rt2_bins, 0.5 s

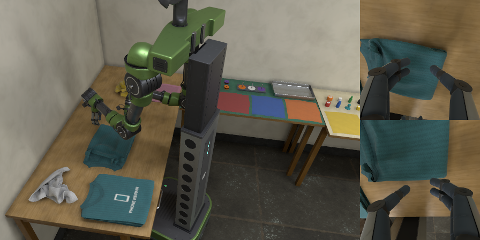R 358 -18 891, -3 10 -99, 26 -96 -11, 40, tips 0 -29 145, 12 28 146, -12 28 147. L 557 47 892, -4 10 -99, 35 -93 -11, 40, tips 0 29 146, 12 -28 147, -12 -28 147. Base. Camera -486 1072 2113, 32 -69 -65, -89 -45 5

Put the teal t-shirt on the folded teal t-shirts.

0 138 98 108 140 132 128 174 128 128 128 128 128 128 128 128 128 139 96 108 140 132 127 174 128 128 128 128 128 128 128 128 128 128 128 128
